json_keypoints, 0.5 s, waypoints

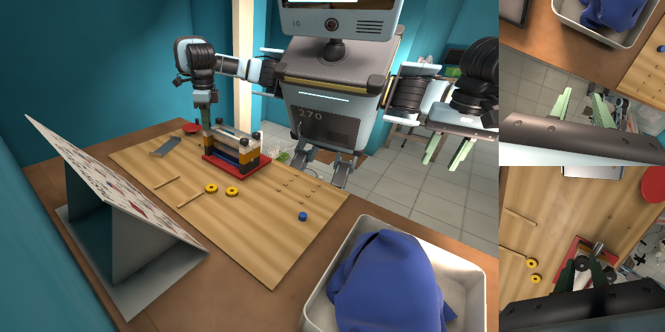R 440 -303 146, -1 0 -100, -86 -52 0, 27. L 399 333 196, 0 0 -100, 2 -100 0, 39. Base. Camera 999 197 470, -72 -42 -55, -52 85 2
{"right": {"points": [441.1, -303.6, 265.6, 460.3, -291.3, 145.5, 420.4, -315.4, 145.7]}, "left": {"points": [399.2, 332.9, 316.0, 399.3, 303.7, 196.0, 398.3, 362.6, 196.1]}, "base": [0.0, 0.0, 0.000]}

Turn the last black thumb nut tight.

{"right": {"points": [441.8, -302.6, 265.6, 472.7, -283.7, 145.5, 409.4, -321.2, 145.8]}, "left": {"points": [399.4, 333.3, 315.9, 399.5, 304.0, 195.8, 398.5, 362.9, 195.9]}}
